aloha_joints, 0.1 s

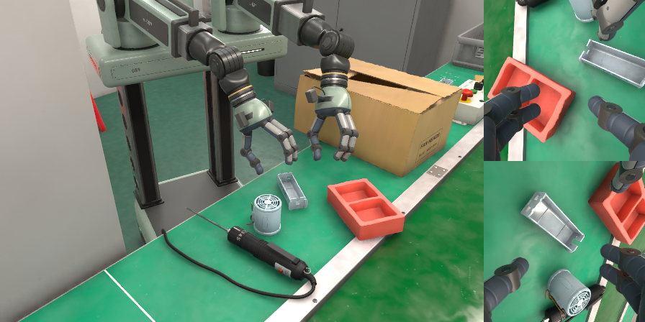R joints -13 79 21 6 -44 -21, 608 -23 88, 55 20 -81, 68 46 58, 75, tips 0 -47 146, 12 45 147, -12 45 147. L joints 0 83 77 24 -55 -1, 659 88 107, 47 -34 -81, -88 -22 -42, 50, tips 0 34 146, 12 -33 147, -12 -33 147. Torso joints 607. Camera 1266 -422 575, -76 37 -53, 44 90 -1
[0.002, 1.448, 0.077, 0.427, -0.966, -0.017, 0.39, 0.000, 0.034, 0.146, 0.012, -0.033, 0.147, -0.012, -0.033, 0.147, -0.229, 1.386, 0.021, 0.097, -0.762, -0.370, 0.59, 0.000, -0.047, 0.146, 0.012, 0.045, 0.147, -0.012, 0.045, 0.147, 0.607]

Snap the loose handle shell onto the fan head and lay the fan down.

[-0.027, 1.446, 0.070, 0.382, -0.956, -0.331, 0.39, 0.000, 0.034, 0.146, 0.012, -0.033, 0.147, -0.012, -0.033, 0.147, -0.141, 1.410, 0.035, 0.241, -0.830, -0.968, 0.60, 0.000, -0.047, 0.145, 0.012, 0.047, 0.147, -0.012, 0.047, 0.147, 0.607]
